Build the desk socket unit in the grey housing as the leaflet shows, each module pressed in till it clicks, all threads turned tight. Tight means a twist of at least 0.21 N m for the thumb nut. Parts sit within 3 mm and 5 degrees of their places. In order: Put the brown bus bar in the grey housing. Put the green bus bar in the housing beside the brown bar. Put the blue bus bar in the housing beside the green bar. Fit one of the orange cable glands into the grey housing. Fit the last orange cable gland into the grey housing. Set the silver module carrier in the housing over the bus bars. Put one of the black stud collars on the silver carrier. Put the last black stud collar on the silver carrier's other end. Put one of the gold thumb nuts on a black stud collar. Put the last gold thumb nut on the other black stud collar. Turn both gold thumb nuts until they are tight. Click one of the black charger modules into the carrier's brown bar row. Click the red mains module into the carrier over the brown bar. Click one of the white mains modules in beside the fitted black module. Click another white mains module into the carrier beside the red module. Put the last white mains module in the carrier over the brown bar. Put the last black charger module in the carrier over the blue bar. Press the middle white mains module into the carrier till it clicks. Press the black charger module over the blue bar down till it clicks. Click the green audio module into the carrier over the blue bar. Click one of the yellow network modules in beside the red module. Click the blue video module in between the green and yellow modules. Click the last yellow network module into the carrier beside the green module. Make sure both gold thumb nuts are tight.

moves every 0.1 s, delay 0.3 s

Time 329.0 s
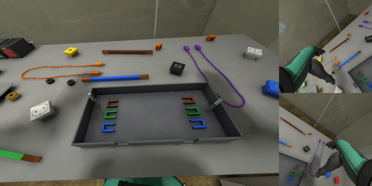C553 R546497297500600499509501600096t515488623i521606624m504606625r487607622l472604602e610492241 L459494302500600500492500400096t515512623i521394624m504394625r487393622l472396602e390495258 E505529

hold
R500497499 L500497499
R500491498e499499506 L500491498e502498506
R499483497501500500500e498494509 L500483496501500500500e503493508
R499476497e497487506 L500476496e503486505
R500473496e496484505 L500473496501500500500e505483504
R500472498e494483505 L500472498e506481504
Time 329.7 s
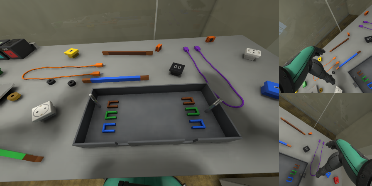C553 R546496298500600499509501600096t515488623i521606624m504606625r487607622l472604602e610494243 L459494302501600500491500400096t515512623i521394624m504394625r487393622l472396602e391497260 E505529

R500475500e495481502 L500474501e504480501
R500477501e497480499 L500477501e503480498
R500479500501500499500e498481497 L500479500e501480497
R500477500e497480497 L500478499e502480497
